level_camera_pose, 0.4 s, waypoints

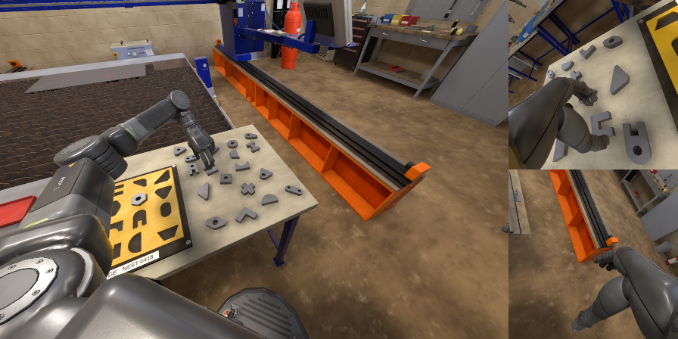R 487 329 86, 0 100 0, 34 0 94, 96, tips 15 -12 123, 21 106 124, 4 106 125, -13 107 122, -28 104 102. L -207 464 482, 0 100 -1, -72 1 70, 61, tips 15 -9 124, 24 -85 126, 6 -85 125, -10 -40 66, -21 -39 60. Base. Head 20 45. Camera 1391, -1 73 68, 100 1 0
R622582272500600500534500594096t500500500i500500500m500500500r500500500l500500500 L448616371500600499428501570061t500500500i500500500m500500500r500500500l500500500 B500500500 E500500

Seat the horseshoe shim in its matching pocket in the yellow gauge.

L453621374500600500443500582061t499500500r500499499
